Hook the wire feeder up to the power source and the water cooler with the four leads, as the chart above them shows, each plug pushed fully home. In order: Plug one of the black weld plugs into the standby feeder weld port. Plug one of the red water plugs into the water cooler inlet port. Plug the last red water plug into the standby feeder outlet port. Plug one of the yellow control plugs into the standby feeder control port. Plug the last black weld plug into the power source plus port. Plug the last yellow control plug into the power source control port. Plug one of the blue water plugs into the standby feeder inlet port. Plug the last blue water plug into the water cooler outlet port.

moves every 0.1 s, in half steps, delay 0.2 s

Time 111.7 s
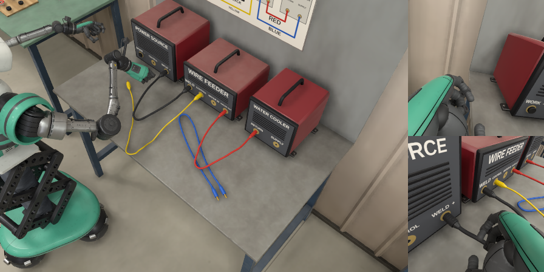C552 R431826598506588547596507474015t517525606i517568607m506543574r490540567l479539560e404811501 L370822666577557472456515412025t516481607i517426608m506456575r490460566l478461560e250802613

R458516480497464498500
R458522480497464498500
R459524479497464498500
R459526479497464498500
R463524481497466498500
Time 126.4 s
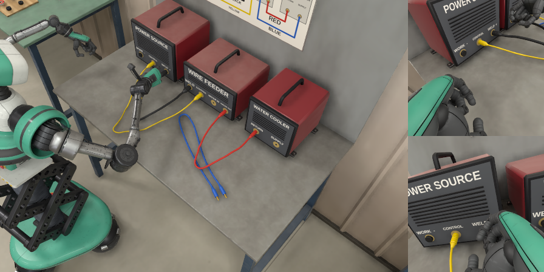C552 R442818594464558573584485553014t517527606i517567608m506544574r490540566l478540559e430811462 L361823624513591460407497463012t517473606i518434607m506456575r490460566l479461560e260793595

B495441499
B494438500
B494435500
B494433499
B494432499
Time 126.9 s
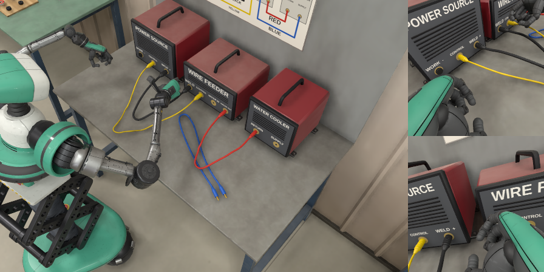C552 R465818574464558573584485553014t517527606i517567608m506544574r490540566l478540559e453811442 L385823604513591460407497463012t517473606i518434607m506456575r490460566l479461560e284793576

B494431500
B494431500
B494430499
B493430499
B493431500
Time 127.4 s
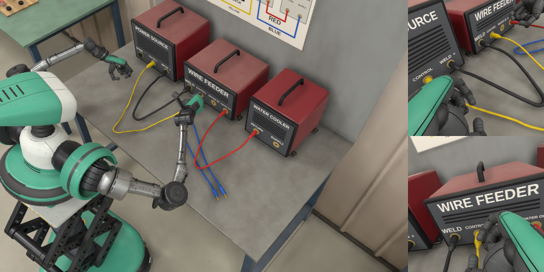C552 R493818551464558573584485552014t517527606i517567608m506544574r490540566l478540559e480811419 L413823582513591460407497463012t517473606i518434607m506456575r490460566l479461560e311793553

B494432500
B494433499
B494435499
B494438499
B495441500
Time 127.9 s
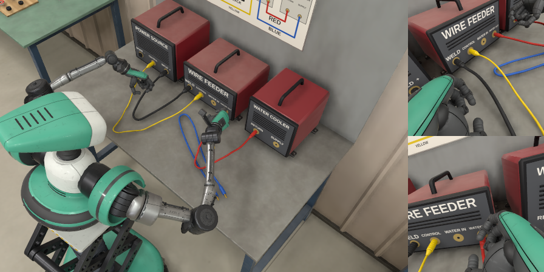C552 R520819528464558573584485552014t517527606i517567608m506544574r490540566l478540559e507811396 L440823559513591460407497463012t517473606i518434607m506456575r490460566l479461560e338793531

B495444500
B496447500
B496450499
B496454499
B496459500
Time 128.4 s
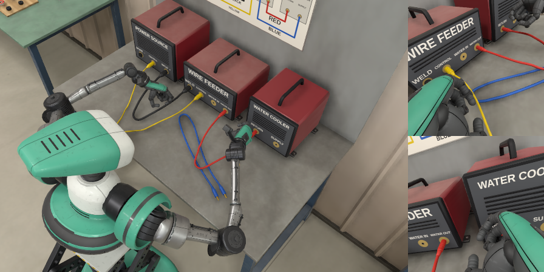C552 R544819508464558573584485552014t517527606i517567608m506544574r490540566l478540559e529811378 L464823539513591460407497464012t517473606i518434607m506456575r490460566l479461560e360793513

B496464500
B497469500
B498474500
B498479500
B498484500
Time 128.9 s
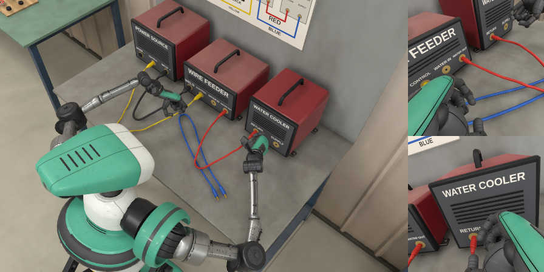C552 R555818498464558573584485552014t517527606i517567608m506544574r490540566l478540559e542811366 L476823529513591460407497464012t517473606i518434607m506456575r490460566l479461560e374793501

B499489500
R497498501
hold
hold
hold
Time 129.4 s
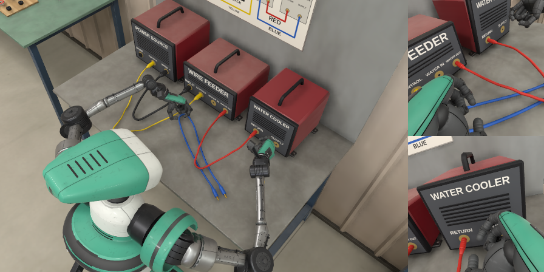C552 R559819495464558573584485552014t517527606i517567608m506544574r490540566l478540559e546811363 L479823526513591460407497464012t517473606i518434607m506456575r490460566l479461560e377793498

hold
hold
hold
hold
R495512509500498500500 L497514501
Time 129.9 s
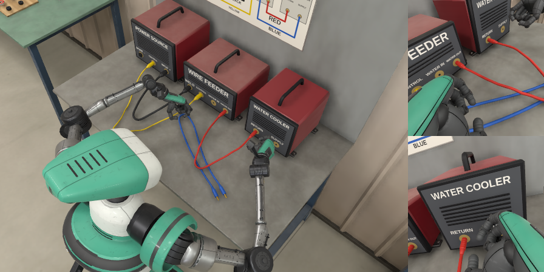C552 R559819495464558573584485552014t517527606i517567608m506544574r490540566l478540559e546811363 L479823526513591460407497464012t517473606i518434607m506456575r490460566l479461560e377793498

R491524516 L496532502
R492520514 L493548505
R495508504 L492554507500498500500
L492546507
L494536503
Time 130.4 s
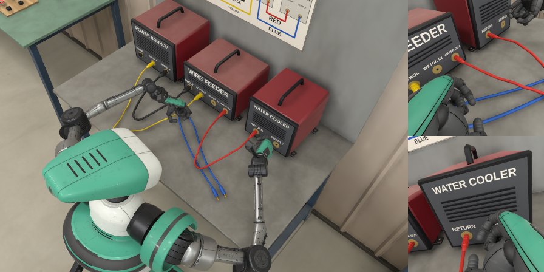C552 R558822497464558573584485553014t517527606i517567608m506544574r490540566l478540559e545813365 L478831527513591460407497463012t517473606i518434607m506456575r490460566l479461560e376796497

L497518501
hold
L500500500
hold
L502502497
L508510486
L516522472
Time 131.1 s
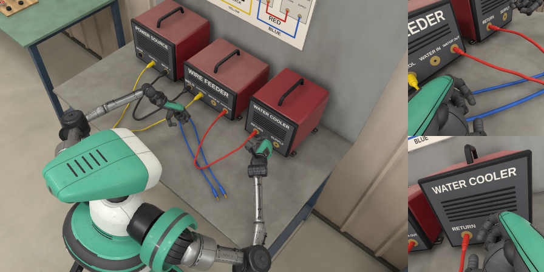C552 R558822497464558573584485553014t517527606i517567608m506544574r490540566l478540559e545813365 L477837527513591460407497463012t517473606i518434607m506456575r490460566l479461560e376797496

L523534460
L525540457
L519540467
L511538481
L504532493
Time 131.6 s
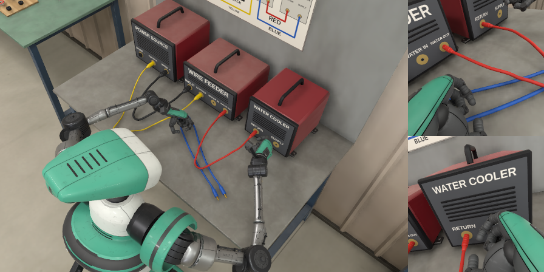C552 R558822497464558573584485553014t517527606i517567608m506544574r490540566l478540559e545813365 L482844519513591460407497463012t517473606i518434607m506456575r490460566l479461560e377801495

L501526498
L499516502e500498500
hold
hold
R500500500
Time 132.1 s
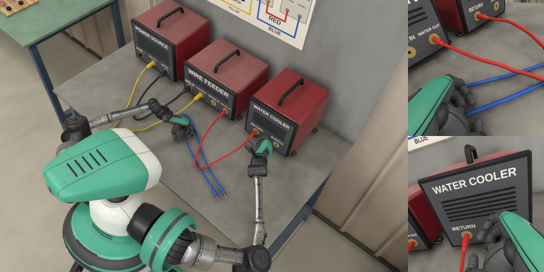C552 R558822497464558573584485553014t517527606i517567608m506544574r490540566l478540559e545813365 L483851518513591460407497463012t517473606i518434607m506456575r490460566l479461560e377802495

Lt500498500i500502500
L500502500t500495500i500505500
L500504500
L501504498i500505500
Lt500498500i500504500
Li500504500
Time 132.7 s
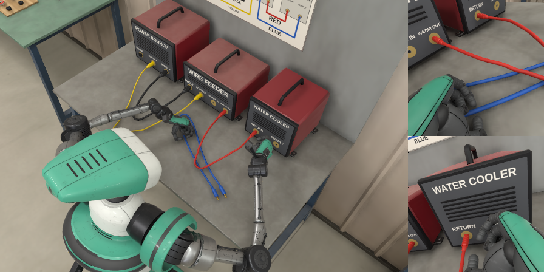C552 R558822497464558573584485553014t517527606i517567608m506544574r490540566l478540559e545813365 L483851518513591460407497463006t517468606i518438607m506456574r490460566l479461560e377803494

Lt500498501i500504501
Lt500497501i500504501
Lt500497500i500504500
L498504499t500497500i500505500
Lt500497500i501505500
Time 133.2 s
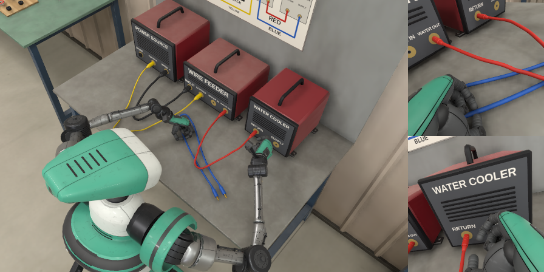C552 R558822497464558573584485553014t517527606i517567608m506544574r490540566l478540559e545813365 L483851518513591460407497463000t517465607i519444608m506456574r490460566l479461560e377803495

L497502498t500496500
L486488488499502502500t500498498i500503498
L473474475498506503500t500494496i501507496m500500498r500500498l500500498
L462474455499502502500t501490494i502510494m500500497r500500497
L456486437499496502500t501489494i502510494m500500497r500500497l501500497
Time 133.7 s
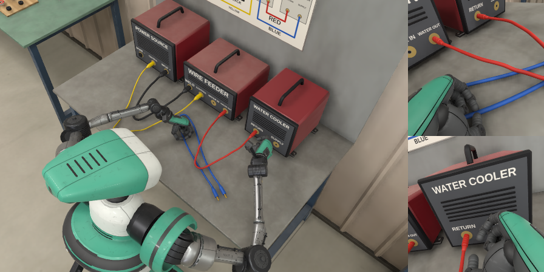C552 R558822497464558573584486553014t517527606i517567608m506544574r490540566l478540559e545813365 L481849517512591460407496464000t517465607i519446609m506456574r490460566l479461559e375801494

L451496425499494502500i502510494m500500497r500500497
L451498425498494499500m500500497r500500497l501500498
L451500425498494499500m500500497r500500497l500500498
L451500425498494499500m500500497r500500497l500500498
L454502427499492502500m500500497r500499497l500500498
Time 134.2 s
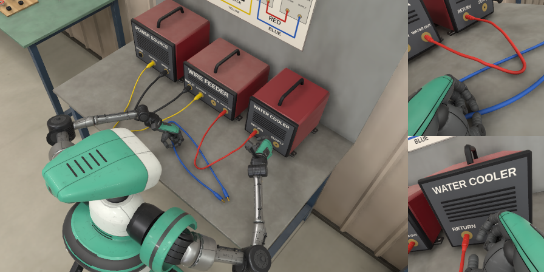C552 R558822497464558573584485553014t517527606i517567608m506544574r490540566l478540559e545813365 L470847500513591460408496460000t518464607i519447608m506456569r490460561l479460556e357797489

L458506434499492502500m500500497l500499498
L463514444497494501500m500500497r500499498l500499498
L471518458498494499500m500500497r500499498l500499498
L484512477m500499498
Lt500492496i501508496r500499499l500499499
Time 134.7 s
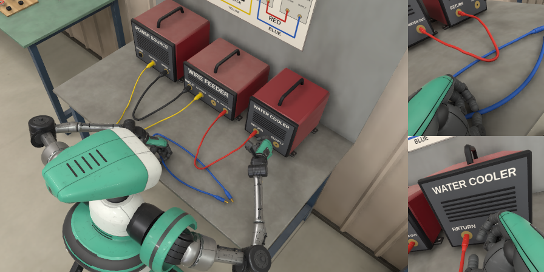C552 R558822497464558573584485553014t517527606i517567608m506544574r490540566l478540559e545813365 L459848484516590460411495454000t518464607i519446609m506456565r490459557l478459552e345791483

Lt500493496i501507496m500499499r499498499
L500500500t500495497i501505497
L500500500i501506497
Lm500500501r500500501
hold
